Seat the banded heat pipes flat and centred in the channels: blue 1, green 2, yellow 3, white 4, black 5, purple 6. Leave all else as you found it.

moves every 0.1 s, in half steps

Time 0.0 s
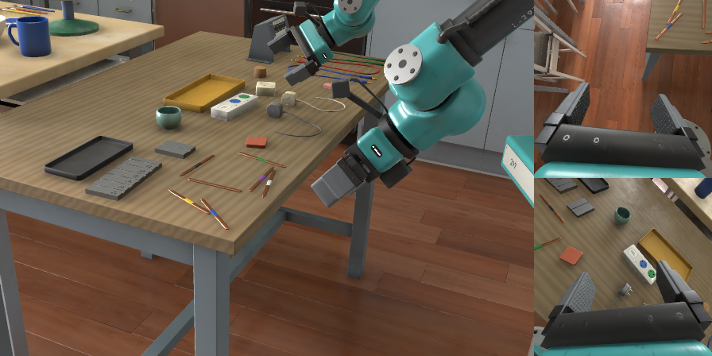C527 R507610610418557494463455581094 L523608454433574508540527588094

R500500500500500500460
R498502487508490497460 L503500498
R497506466520472494460 L510502493500498500500
R495508453529458493460 L515502490500496500500
R495510446533452492465 L517502489500496500500
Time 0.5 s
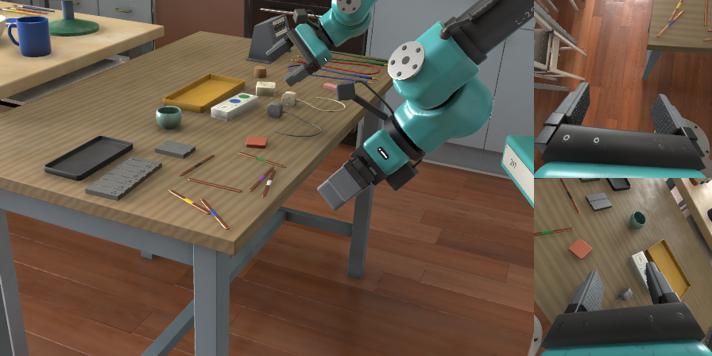C527 R506612602423562485444445562062 L525609452434574507539526588094

R497510445534448494500 L520502487500496500500
R497510445533446495500 L522502486500496500500
R498510446533446495500 L524500482498494501500
R497510449532448493500 L527500479498494501500
R497510449532446493500 L535500477499492503500
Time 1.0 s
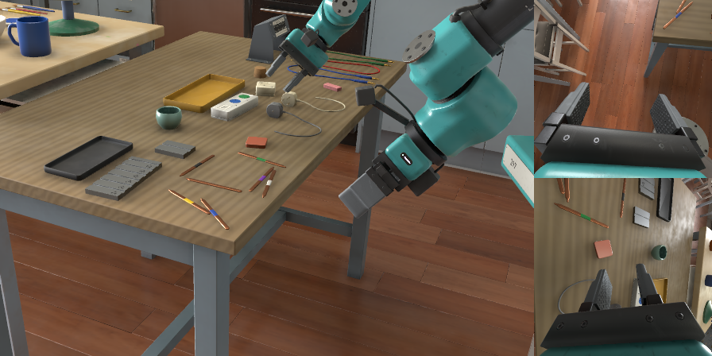C527 R505614589436571472424437513040 L531608448434575505536526590094

R498510451530446494500 L542502470500490500500
R497510456528452496500 L547500466498490501500
R497508463524462496500 L551502464498490501500
R498506472522468497500 L551500464500490500500
R498506468528466498500 L549502465500488500500
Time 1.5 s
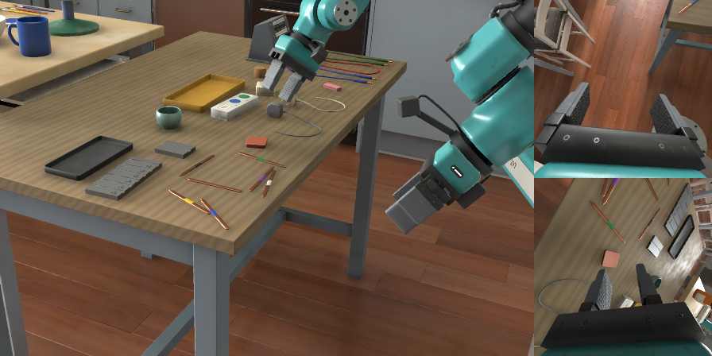C527 R505617578453582468426443465040 L544608439433574499527526592094

R497510463533460499500 L546502467500490500500
R497512459536454500500 L534502475500492500500
R496510457536450500500 L518500488
R495510460536448500500
R493508461536448500500
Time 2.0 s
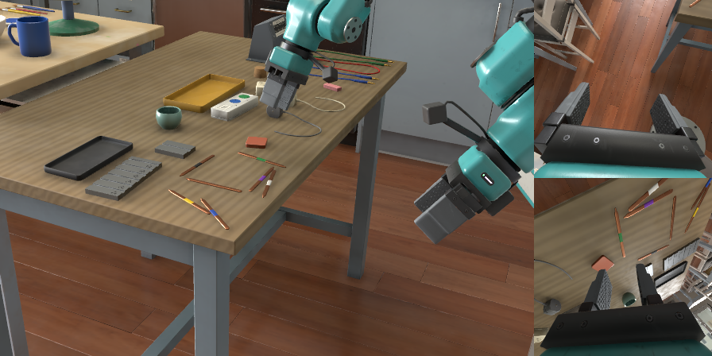C527 R504620566466592480456466417040 L551608434433574495522526594094

R492510460536448500500 L499500498
R492508460533448499500
R493508461535448498500
R491506461535448498500 L500500500
R489506459534450497500
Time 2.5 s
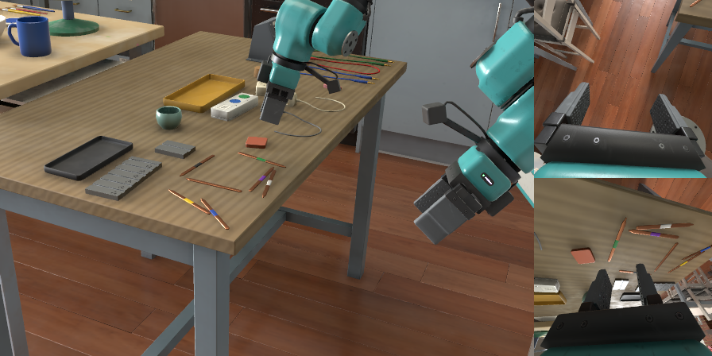C527 R502622556473596495499494400040 L551608433433574495522526594094

R488506460533450495500
R488506460533448495500
R487506458534448494500
R486504457536450493500
R486504457535450491500
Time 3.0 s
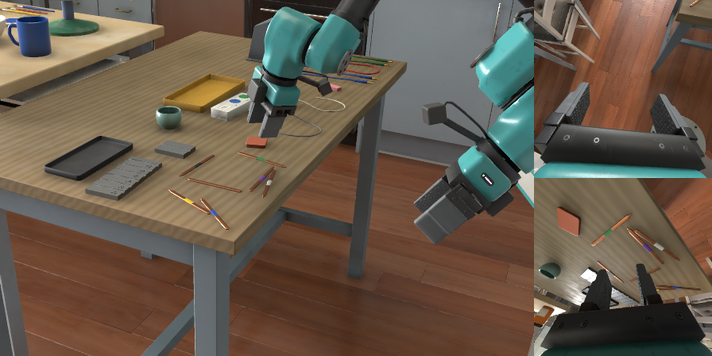C527 R498624543476596516551527419040 L551608433433574495522526594094

R486504457535450491500
R483504453535450491500
R482504452536452488500
R481504450537452487500
R483504449539454486500
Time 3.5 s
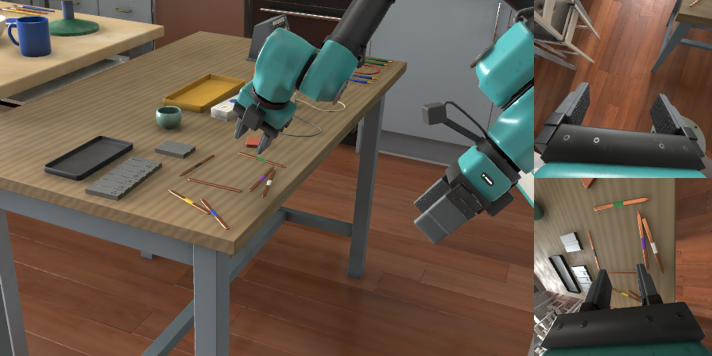C527 R493625530474589537584540464040 L551608433433574495522526594094

R482506447539454486500
R481506443538456484500
R479506440541456482500
R480508437544458483500
R480512434543460481500
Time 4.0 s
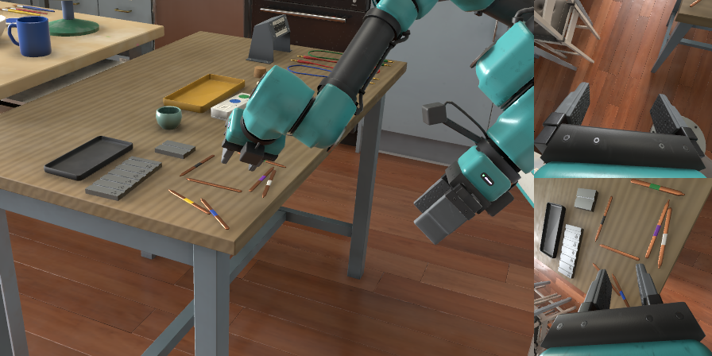C527 R488627514467576557594528517040 L551608433433574495522526594094

R481514431544462480500
R478520423546464479500
R481526431539474483500
R486532447530482487500
R491528465519490492500
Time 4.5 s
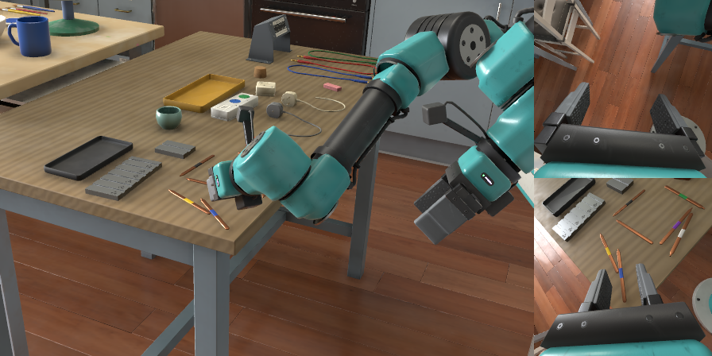C527 R484632497462560571589502545040 L551608433433574495522526594094

R496514483508496497500
hold
hold
hold
hold
R496518498500500500482
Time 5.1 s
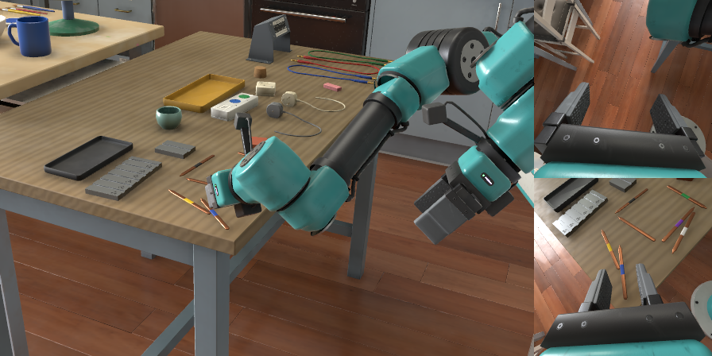C527 R483634495462558572588500547040 L551608433433574495522526594094

R495532496500498500500
R497534495
R497524495
R498518497
hold
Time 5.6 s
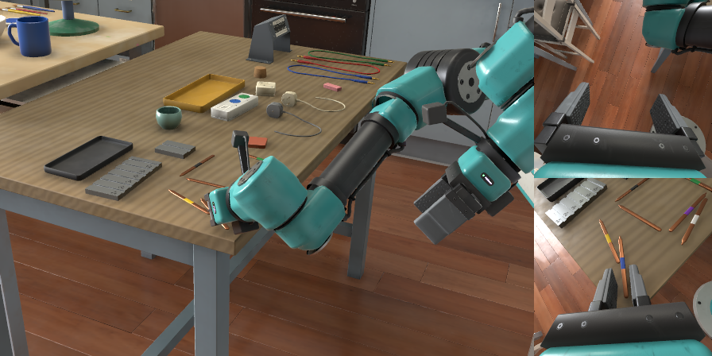C527 R482641494461558572588500548022 L551608433433574495522526594094

hold
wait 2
R500504500
R500508500
R500512500
R500512500
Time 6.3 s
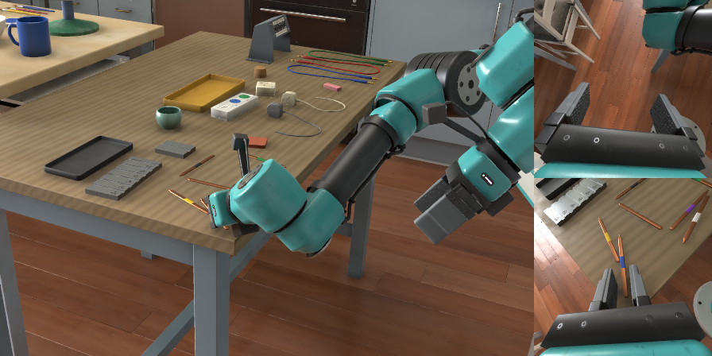C527 R482643494461558572588500548022 L551608433433574495522526594094

R500512500
R500500500
hold
hold
hold
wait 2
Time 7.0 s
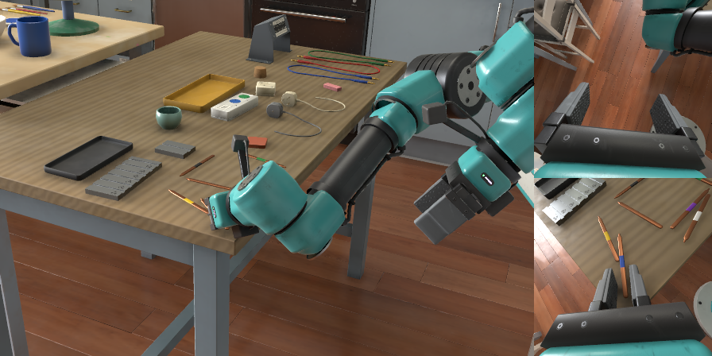C527 R482643494461558572588500548022 L551608433433574495522526594094

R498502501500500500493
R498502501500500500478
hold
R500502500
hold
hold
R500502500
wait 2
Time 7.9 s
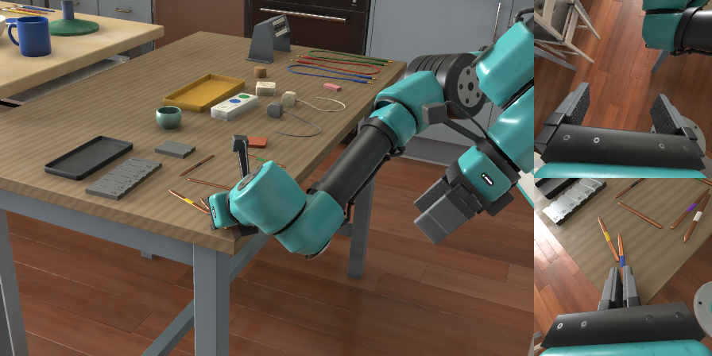C527 R482643494461558572588500548006 L551608433433574495522526594094

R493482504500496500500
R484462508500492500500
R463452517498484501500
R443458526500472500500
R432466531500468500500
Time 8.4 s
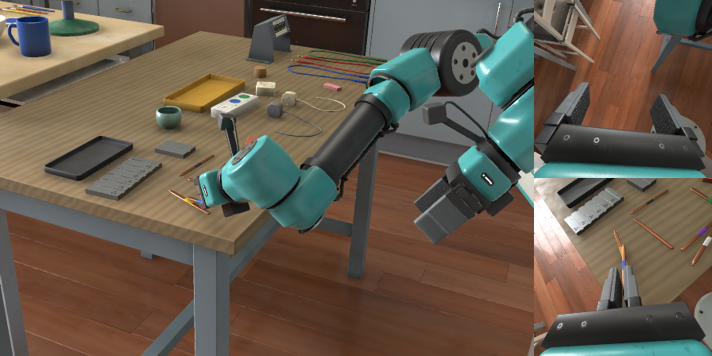C527 R476635497454558568583500556008 L551608433433574495522526594094

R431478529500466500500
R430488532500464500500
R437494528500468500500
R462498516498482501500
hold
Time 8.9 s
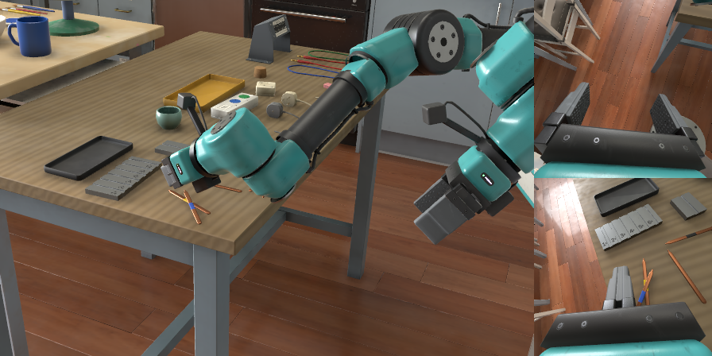C527 R458631505437558551563500578000 L551608433433574495522526594094

hold
R509488511 L483504514503508498460
R518476524500500500522 L462506530508516497460
R528476534500498500500 L450510540511520495460
R537484541 L444510547513524494500
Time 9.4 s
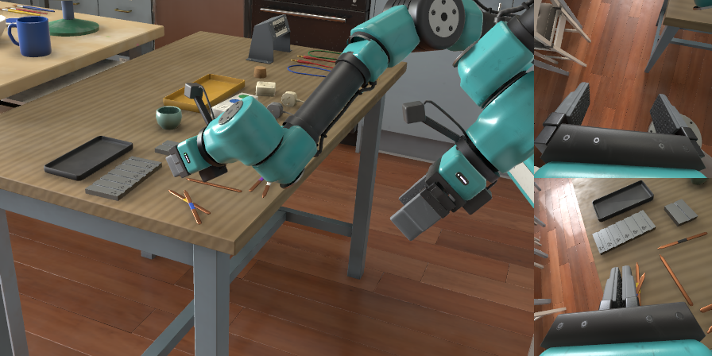C527 R462627509436558550562500579008 L544610439435576505531521593094

R543484551500498500500 L440510550512526492500
R548488557500496500500 L442510546509526489460
R552492564 L436512552506526487460
R558494569501498502500 L427514560502526484468
R562496572503496501500 L424516563503526486500
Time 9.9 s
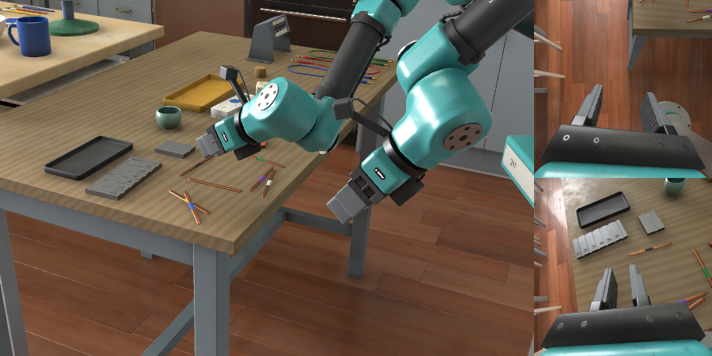C527 R476624525434557549559501580022 L526614453448581526556509583055

R567498578502496499500 L420518563502526489500
R568500580500496500500 L418520564504524492500
R566504581 L419520566507524493500
R564508578501498502500 L421520565508524494500
R560512573501496502500 L421520565511524498500
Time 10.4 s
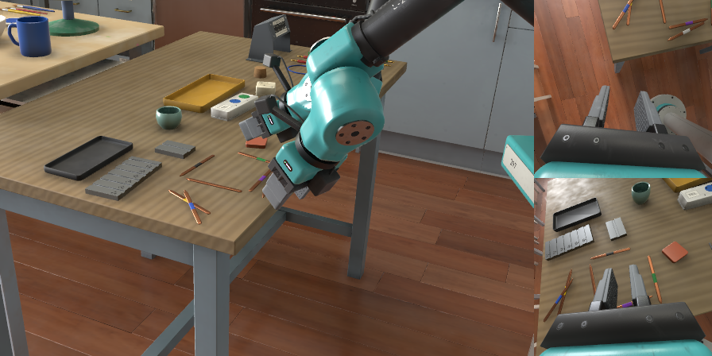C527 R494624546431555547556500583022 L504619471463584540574500567041

R549516559 L419522566514526500500
R531518539502498499500 L421524562516526502500
R516514521 L421526562517524503500
L421528562517524508500
L422534559518524509500
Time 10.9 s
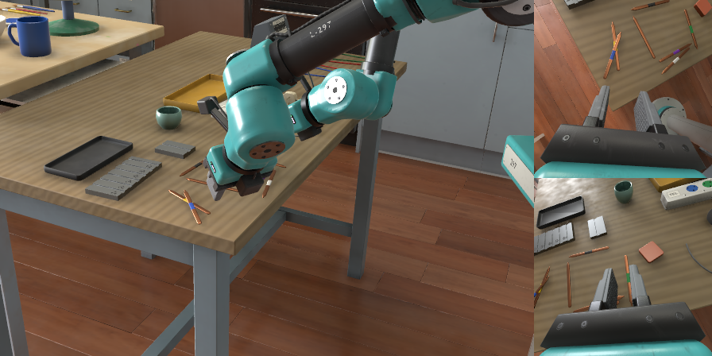C527 R502628556430555546555500584022 L482626489474576559588494547041

L430538554518522509500
L447542540516516509500
L468538524511508505500
L483524511505504504500
hold
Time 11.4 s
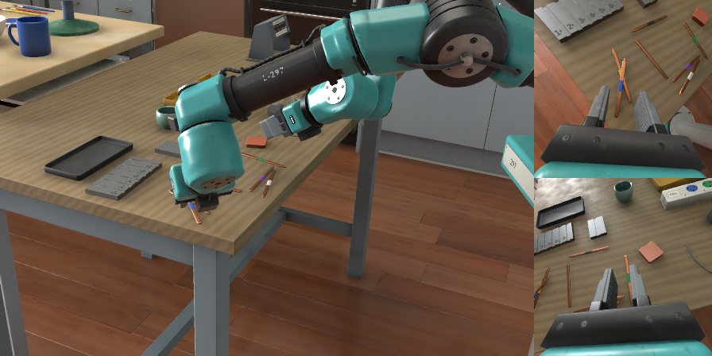C527 R502628556430555546555500584022 L470636498479568571594494534041

hold
hold
hold
L500504500500500500477
L499508498
L499510498500498500500
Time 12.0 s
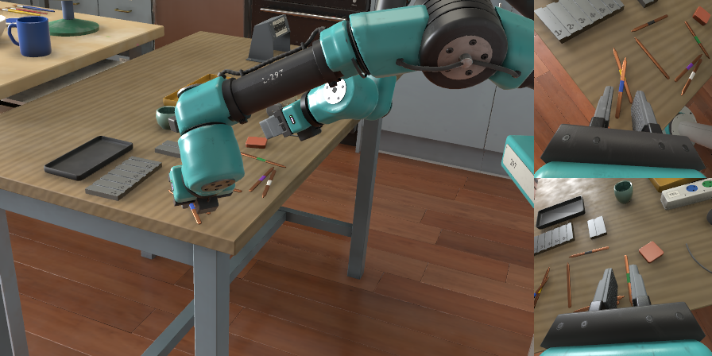C527 R502628556430555546555500584022 L469636498479568571594495534026

L499510498
L500512500
L500512500
L500512500
L500512500
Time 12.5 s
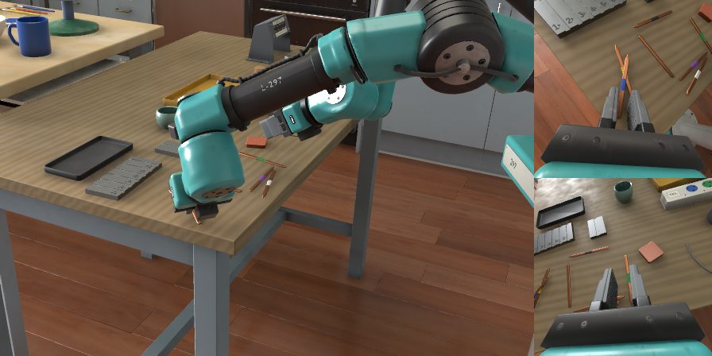C527 R502628556430555546555500584022 L469639498478568570594495534018

L500512500
L500510500
L500510500
L500512500
L500512500
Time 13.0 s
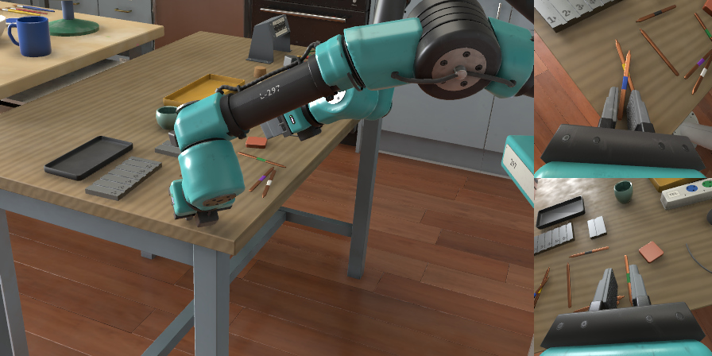C527 R502627556430555546555500584022 L469642498478567570594495534017

L500500500
hold
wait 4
L500502500500500500497
L500502500500500500483
hold
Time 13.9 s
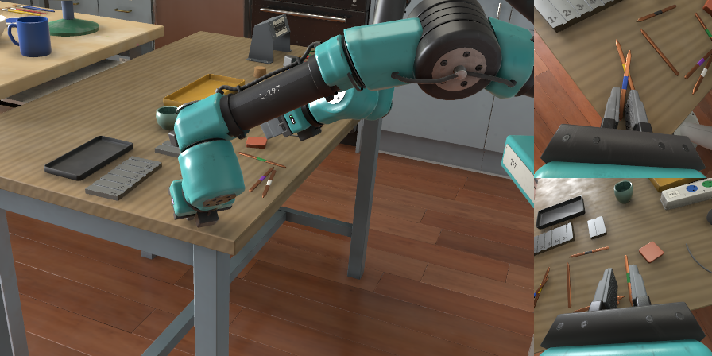C527 R502628556430555546555500584022 L469642498478568570594495535009

hold
hold
hold
hold
L493480504501496497500
L484460508501490497500
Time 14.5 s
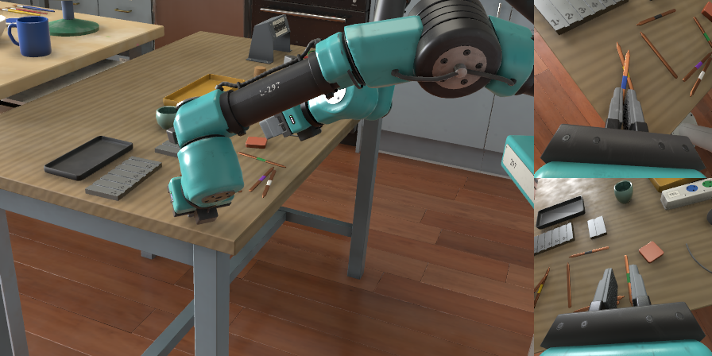C527 R502628556430555546555500584022 L468640499477568570593494537006

L468452514499478498500
L456460520499470498500
L449472524501466497500
L448482523502464499500
L451490523502466499500
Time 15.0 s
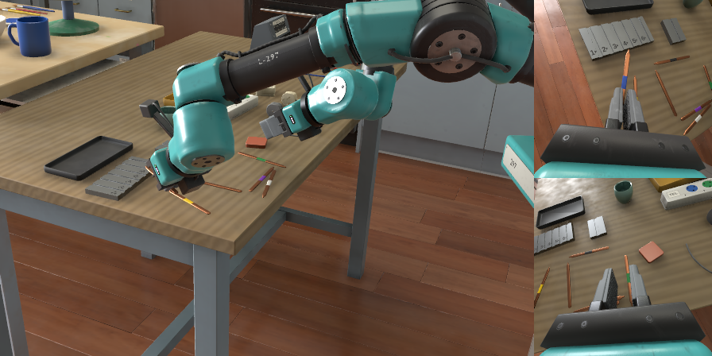C527 R502628556430555546555500584022 L457631503461568562580492559006

L450492522501466497500
L451498520499468498500
L456502520499470498500
L459504518499470498500
L463504517499472498500
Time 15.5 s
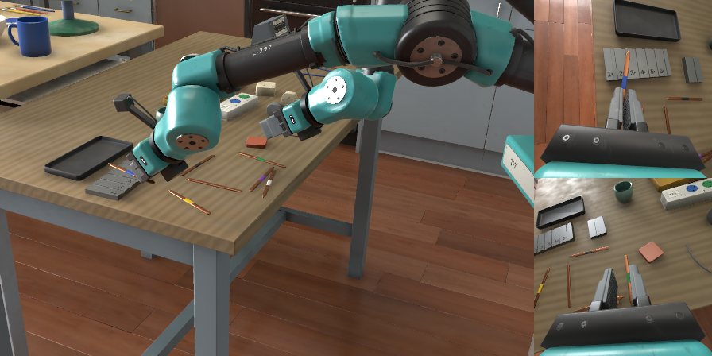C527 R502628556430555546555500584022 L443631509445569547557490581006

L466508513500476500500
L468512514500478500500
L470516513501478497500
L472520512501478497500
L475528509499482498500
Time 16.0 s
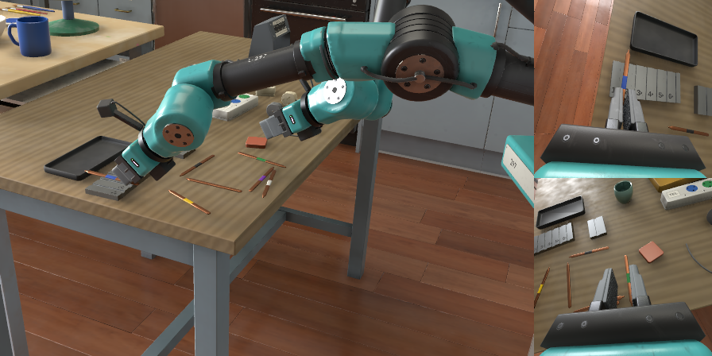C527 R502628556430555546555500584022 L435635513438570536539488591006

L481530508498488501500
L489522505
L497508502500498500500
hold
hold
hold
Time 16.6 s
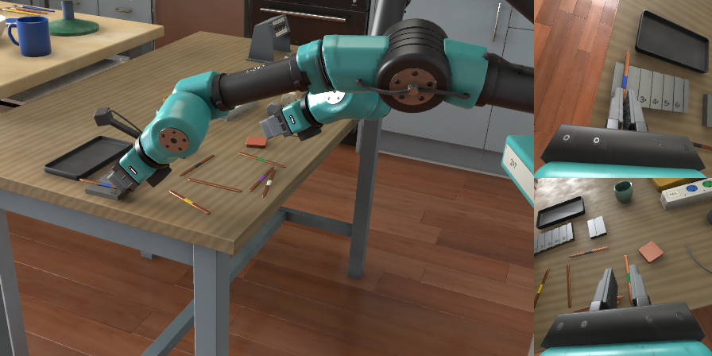C527 R502628556430555546555500584022 L433639514437570533535488593006

L500504500500498500500
L501508502
L501508502
L500508500500500500510
hold
